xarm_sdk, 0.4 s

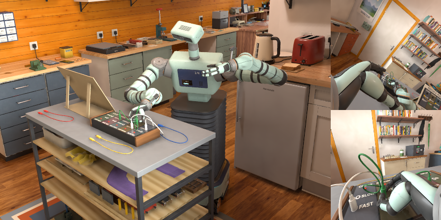R 743 -107 67, 72 32 -61, 50 -86 14, 3, tips 17 27 91, 16 47 92, 6 38 53. L 515 188 301, -3 -98 -17, -99 0 13, 81, tips 13 10 103, 18 -89 104, 3 -89 105. Base. Camera 2206 635 748, -87 -35 -35, -36 93 -4
right.set_servo_cartesian([742.7, -106.7, 67.1, 167.3, -51.2, 40.1])
right.set_gripper_position(27)
right.move_thumb(16.6, 27.3, 90.7)
right.move_index(15.6, 47.0, 92.0)
right.move_middle(5.6, 37.8, 53.0)
left.set_servo_cartesian([515.2, 188.5, 300.5, 143.5, -77.6, -54.4])
left.set_gripper_position(850)
left.move_thumb(12.7, 10.3, 103.3)
left.move_index(17.8, -89.0, 104.3)
left.move_middle(3.4, -89.5, 105.3)
base.move(0.0, 0.0, 0.0)

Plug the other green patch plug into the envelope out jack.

right.set_servo_cartesian([743.1, -106.9, 65.0, 167.3, -51.1, 40.1])
right.set_gripper_position(0)
right.move_thumb(17.6, 47.8, 78.2)
right.move_index(19.6, 28.0, 78.5)
right.move_middle(5.6, 37.9, 53.0)
left.set_servo_cartesian([515.4, 188.3, 300.6, 143.3, -77.5, -54.2])
